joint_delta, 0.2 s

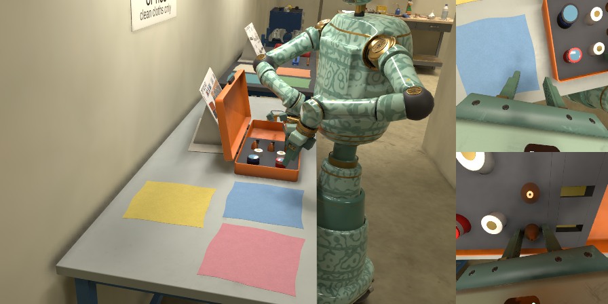R joints 69 4 -108 102 -147 92 -91, 279 39 47, 0 1 -100, -21 -98 -1, 40. L joints 43 75 -64 123 85 -67 19, 374 295 125, 23 -25 -94, -73 -68 0, 48. Torso joints 429. Base. Camera 901 1540 726, -22 -89 -40, -97 22 5

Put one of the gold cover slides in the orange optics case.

R501500500500500500500500 B500500500
